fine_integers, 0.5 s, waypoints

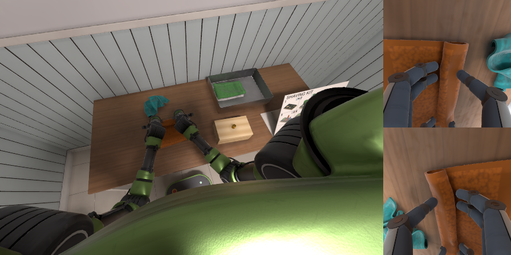R 550 -78 40, 33 0 -94, -94 0 -33, 31, tips 0 -25 146, 12 23 147, -12 23 147. L 550 68 37, 31 0 -95, 95 0 31, 31, tips 0 25 145, 12 -23 147, -12 -23 147. Base. Camera 92 -19 875, 41 -13 -90, -31 -95 0
54989,-7776,3975,-20349,20448,-3423,3141,0,-2515,14572,1151,2333,14681,-1152,2339,14666,55018,6793,3728,20500,20514,3260,3131,0,2509,14544,1152,-2336,14663,-1152,-2327,14667,0,0,0

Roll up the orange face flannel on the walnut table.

56032,-7774,4049,-21085,21154,-2204,4740,0,-3272,14574,1152,3204,14685,-1152,3215,14669,55892,6717,3971,21103,21113,2200,4734,0,3266,14546,1151,-3213,14666,-1151,-3205,14670,-14,13,2
